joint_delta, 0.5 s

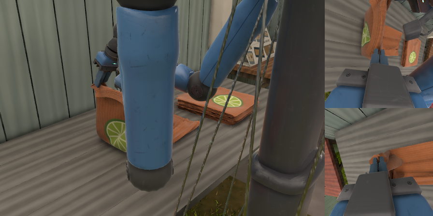R joints -17 21 103 5 -96 22, 601 -31 255, 42 23 -88, 0 -97 -25, 7. L joints -35 -5 136 1 -92 42, 413 -20 271, 50 -38 -78, 0 -90 44, 6. Torso joints 766. Base. Camera -299 577 652, 62 -66 -42, -72 -69 0

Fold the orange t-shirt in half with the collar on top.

R497500499499502503499 L504497502503500497501 B500498500
